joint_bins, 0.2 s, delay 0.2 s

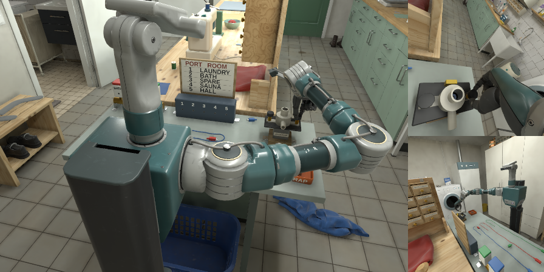R joints 88 67 -79 97 57 -82 65, 593 -372 1008, 1 1 -100, 83 -56 0, 10, tips 13 29 124, 16 64 124, 6 43 68, -10 40 61, -21 40 54. Torso joints 655. Base. Camera -380 -223 1558, 80 18 -58, 22 -97 0

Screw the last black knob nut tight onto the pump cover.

123 147 134 134 147 175 58 30 128 128 128 128 128 128 128 128 128 128 128 128 128 128 128 129 128 128 128
